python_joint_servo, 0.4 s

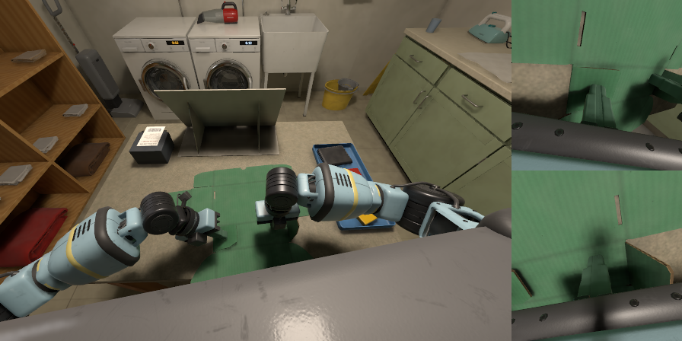R joints 67 32 -75 114 54 -96 79, 368 -109 15, 0 0 -100, -5 -100 0, 0. L joints 57 37 -66 114 65 -66 61, 363 48 21, -3 -54 -84, -4 -84 54, 0. Torso joints 464. Base. Head -10 52. Camera 150 -13 575, 61 -11 -78, -18 -98 0
right.servo_j([1.167, 0.553, -1.302, 1.996, 0.948, -1.672, 1.375])
right.gripper.move(0.000)
left.servo_j([0.995, 0.654, -1.152, 1.998, 1.133, -1.154, 1.063])
left.gripper.move(0.000)
torso.move(0.464)
base.move(0.000, 0.000, 0.000)
head.move(-0.178, 0.900)

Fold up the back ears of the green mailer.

right.servo_j([1.162, 0.552, -1.305, 1.984, 0.946, -1.660, 1.367])
left.servo_j([1.003, 0.648, -1.176, 1.976, 1.132, -1.130, 1.057])
head.move(-0.176, 0.899)
